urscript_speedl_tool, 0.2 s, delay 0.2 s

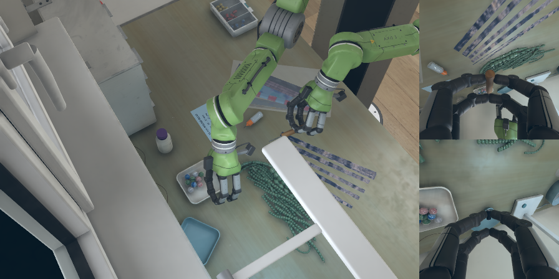R -18 1145 452, -5 85 -52, 53 -42 -74, 3, tips 18 -10 146, 18 9 147, -18 6 145, -18 -6 145. L 189 1124 640, -41 83 -38, 32 -26 -91, 9, tips 18 13 130, 18 -12 131, -18 -6 129, -18 6 129. Camera 1259, -4 88 48, 100 4 0

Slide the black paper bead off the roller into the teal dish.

speedl(in_tool([-0.120, 0.000, 0.143, 0.27, -0.36, -0.97]), a=5) # right
rq_move(254) # right
set_thumb([0.000, 0.000, 0.000]) # right
set_index([0.000, 0.000, 0.000]) # right
set_middle([0.000, 0.000, 0.000]) # right
set_ring([0.000, 0.000, 0.000]) # right
speedl(in_tool([0.078, -0.207, 0.097, -0.02, -0.05, -0.81]), a=5) # left
rq_move(255) # left
set_thumb([0.000, 0.000, 0.000]) # left
set_index([0.000, 0.005, -0.005]) # left
set_middle([0.000, 0.005, 0.000]) # left
set_ring([0.000, -0.005, 0.000]) # left
